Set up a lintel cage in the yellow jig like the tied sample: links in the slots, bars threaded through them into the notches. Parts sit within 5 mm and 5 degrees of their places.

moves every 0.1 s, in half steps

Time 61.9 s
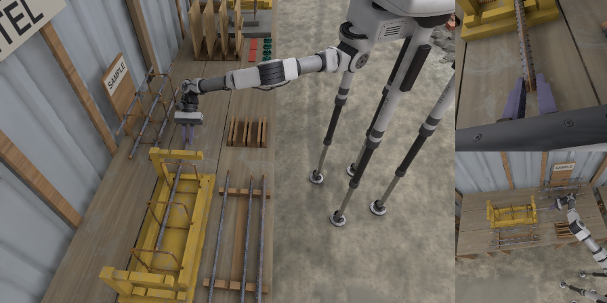C549 R439719455490565424401500513017e524649470

R492500428
R492500428
R493498432
R495498437
R495498437
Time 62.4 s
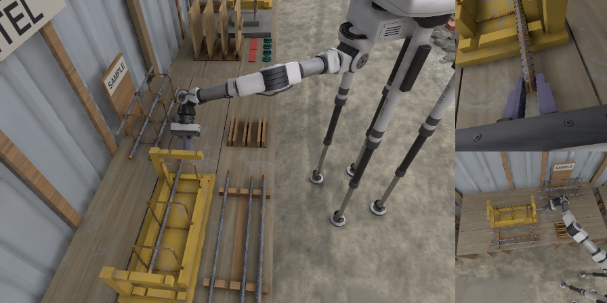C549 R437719438490565424401500514016e526650465

R494498444
R495498446
R496498451
R497498453
R497498455
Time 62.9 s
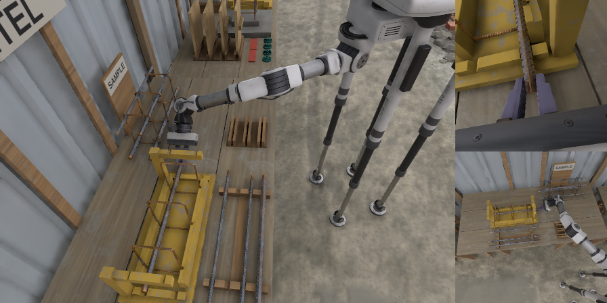C549 R435719426490565425401500513017e527653463

R497498455
R499498463
R499498471
hold
R502498491
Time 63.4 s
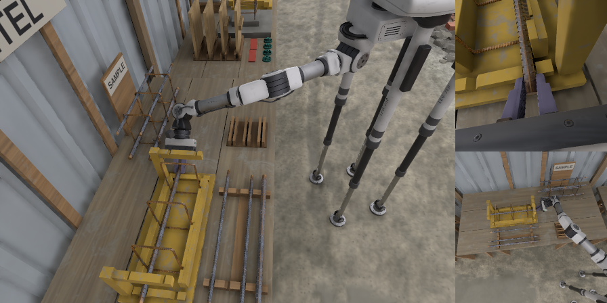C549 R434719419490565425401500513016e527655463

hold
hold
R500500500500500500500
hold
hold
hold
R500500500
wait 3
R500500500500500500514
hold
hold
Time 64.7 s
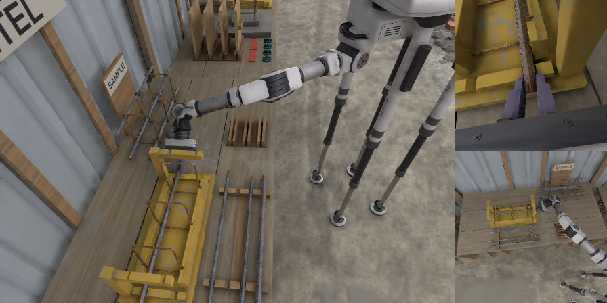C549 R434719419490565424401500513016e527655463

hold
hold
hold
R502492516
R506482533498498500500
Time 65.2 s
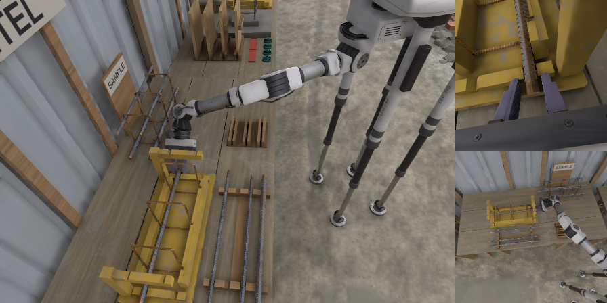C549 R434719419490565424401500513030e527655462

R515472552
R527468557
R546470544
R566476525
R587484501
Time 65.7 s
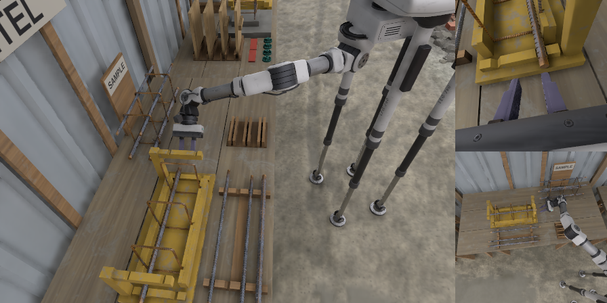C549 R444712431490564424401499513030e532643456

R601490485501500498500
R610494477e580466422
R610494477e583472428
R609494475e585472436
R611494472e589484437
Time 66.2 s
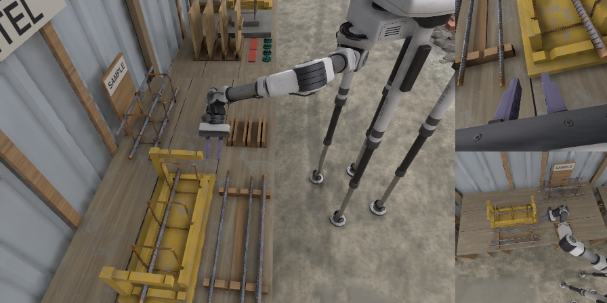C549 R468709427490564424401500513030e552632439

R610494471e593488442
R610496469e598496445
R607494467500500500500e603500450
R607494467e603492460
R603494468e603498466
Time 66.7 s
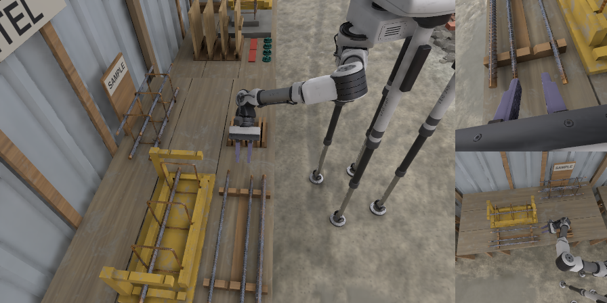C549 R499707418489564424401500514030e577630425

R596494472e600508471
R575496477e578506481
R550498485
R523498492
R508500498
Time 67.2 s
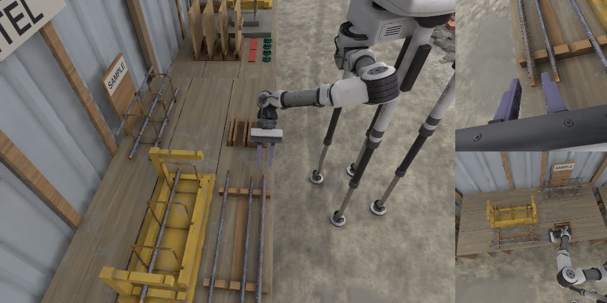C549 R515706413489564424401500514030e595630421

R500500500
hold
R500502498
R499504486
R496508468
R492512442
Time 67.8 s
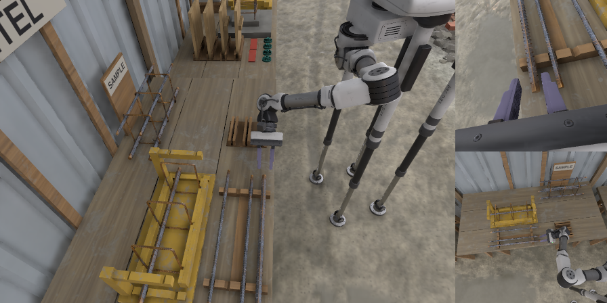C549 R515707409490564424401500513030e596631420

R491518422
R489522408
R490526402502498500500
R488530402
R489536408500500500500
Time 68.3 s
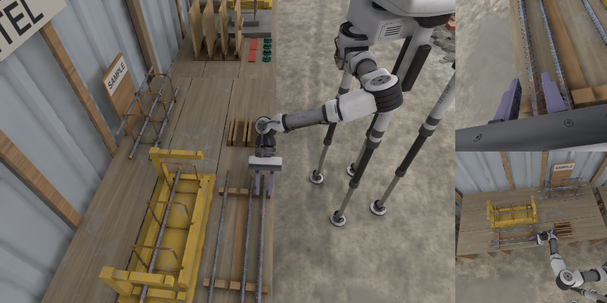C549 R512714384491565424401500512030e598637418

R492540426e493526496
R492536444
R495526464
R499518478
R500510490
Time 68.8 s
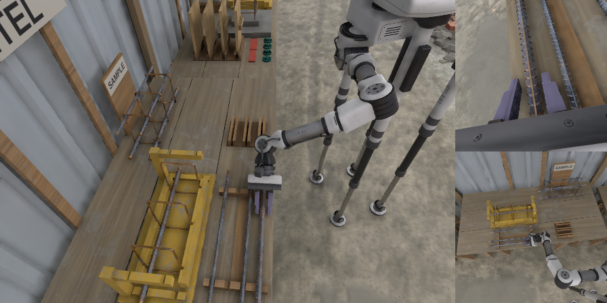C549 R510721373491565424401500512030e597642418

R499504496
hold
R500500500500500500470
hold
hold
hold
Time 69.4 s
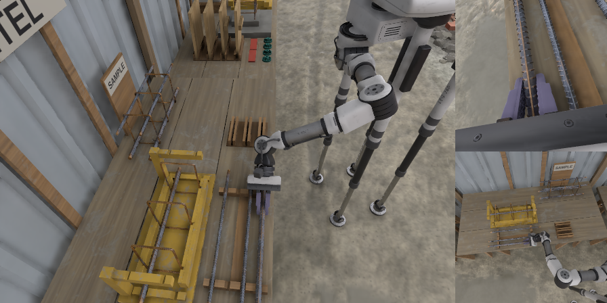C549 R510722373490565424401500513017e596643417

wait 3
R504500499
hold
hold
R504482501498500500500
R503460505496500499500
R502432516494498500500
R498420532488498501500
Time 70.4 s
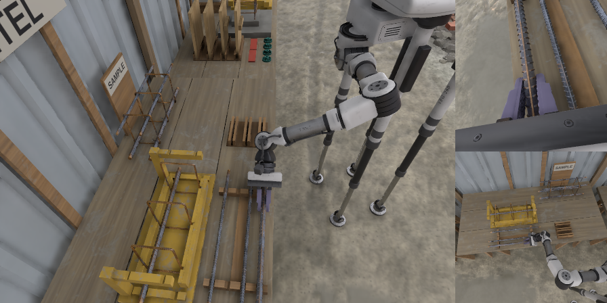C549 R511716374491566425401501512017e598639418

R492430560
R489454581
R486478602494502501500e473478509
R485490613e461488508
R482496618e452496508
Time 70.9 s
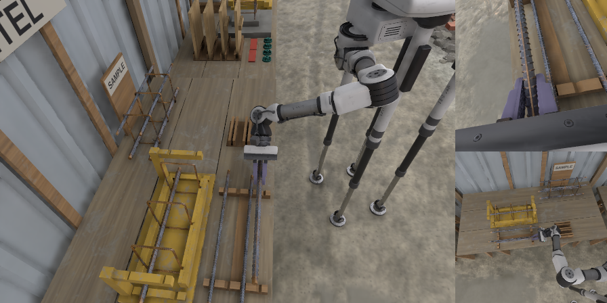C549 R508706396491563423401500512017e594632420

R482496618e445500510
R480496618e435502514
R478494619
R476496619
R476496619
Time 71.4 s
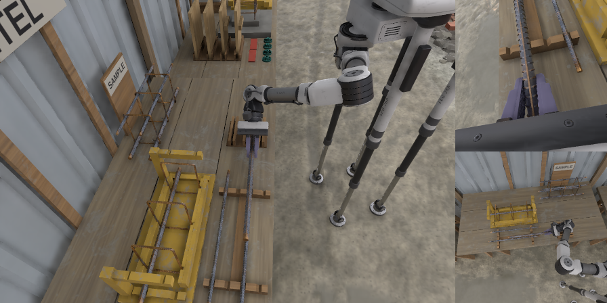C549 R504706423491563423401501512017e577634424

R474496618e410510535
R472496618e403488551
R469496617e399484564
R467496617e400474577
R467494615e404486579
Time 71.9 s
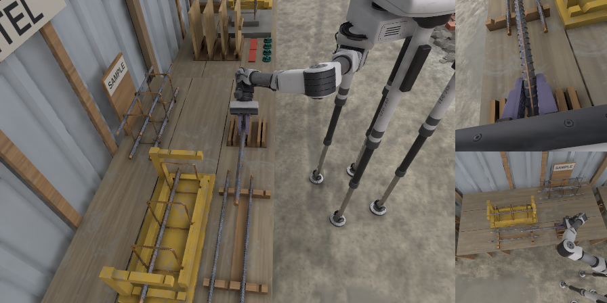C549 R497706456492563423401501511017e554633437

R464494614e410486586
R460496611e416492591
R450496605e424498591
R434498593e431500595
R418500576e440496597
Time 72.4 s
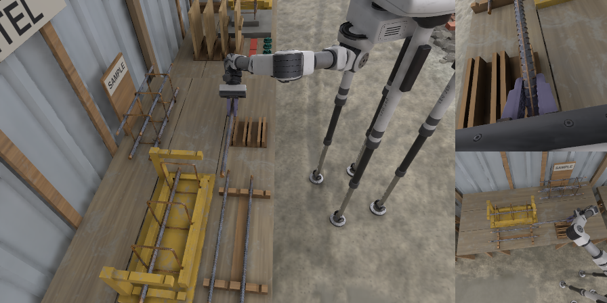C549 R485707484491563423401501512017e534632459

R401498551e449508587
R400500527e460520570
R419500508
R444498499
R472496495
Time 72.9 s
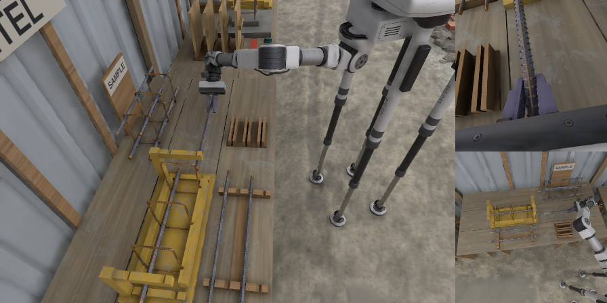C549 R463708492491563423401501513017e525636474

hold
hold
R502494500492500502500
R502494500
R502494500492500502500
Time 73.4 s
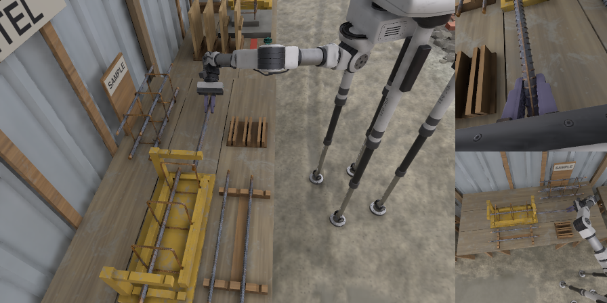C549 R462708491490562422401500513017e524636475

hold
R501496496
R498498484
R495500464
R493504432492500500500
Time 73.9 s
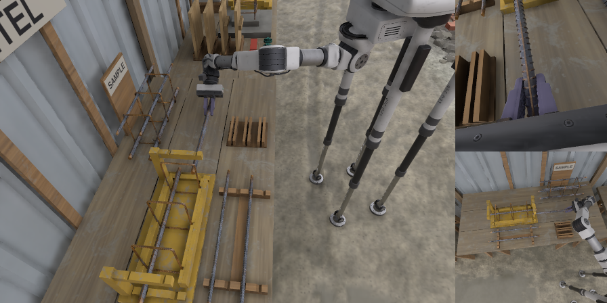C549 R461709486490562422401500513017e525636473

R491508405
R489510389
R488508387
R490506385
R490504385
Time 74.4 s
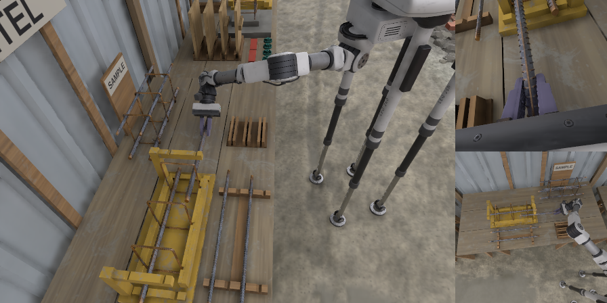C549 R458712461490561422401500513017e532636460

R490502385
R490502387
R489502389
R491502397
R492500419
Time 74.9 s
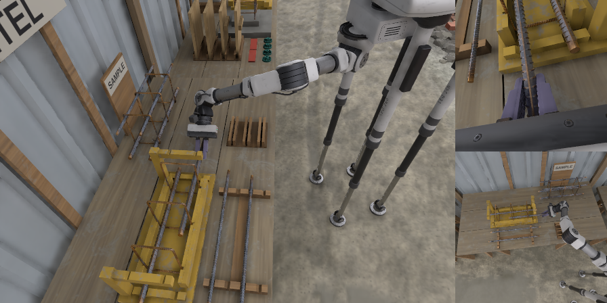C549 R455715429490562422401501513017e538639450

R495498446
R496494476
hold
R500494500
hold
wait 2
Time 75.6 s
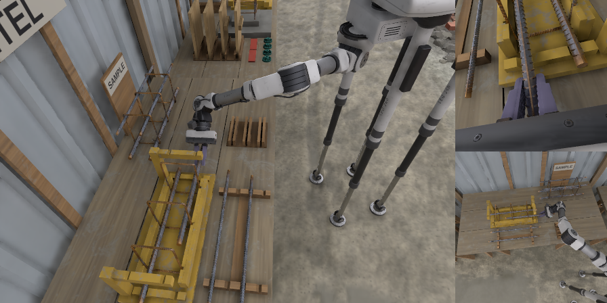C549 R454715424490561422401500513017e539640448

R500492502
hold
R500492500
R502492500
hold
hold
